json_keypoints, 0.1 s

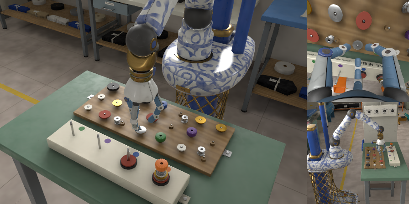R 537 42 947, 0 -1 -100, 30 95 -1, 42, tips 0 -29 147, 25 15 147, -25 15 146. Base. Camera 1065 374 1498, -69 -38 -62, -50 87 2
{"arm": {"points": [537.4, 43.6, 1066.6, 528.0, 12.7, 946.9, 546.9, 71.9, 946.3], "thumb": [0.0, -29.1, 146.5], "index": [24.7, 14.7, 146.5], "middle": [-25.4, 14.8, 146.4]}, "base": [0.0, 0.0, 0.000]}

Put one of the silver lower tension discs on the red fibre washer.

{"arm": {"points": [537.5, 43.7, 1062.4, 528.2, 12.9, 942.7, 547.0, 71.8, 942.1], "thumb": [0.0, -29.2, 146.5], "index": [24.3, 14.1, 146.7], "middle": [-25.4, 14.9, 146.3]}}
